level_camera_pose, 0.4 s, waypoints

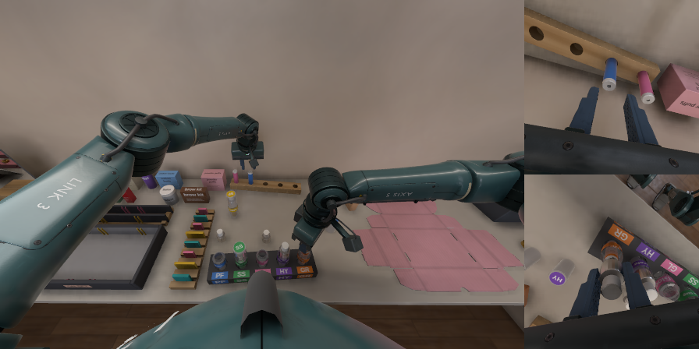R 119 439 226, 0 100 1, -66 1 -75, 28. L -53 437 548, -3 96 29, -100 -1 -7, 33. Base. Head 0 41. Camera 1407, 0 66 75, 100 0 0
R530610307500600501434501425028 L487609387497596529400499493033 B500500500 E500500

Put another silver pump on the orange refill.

R530610306500600501434501425020 L487610387497595530400499493033
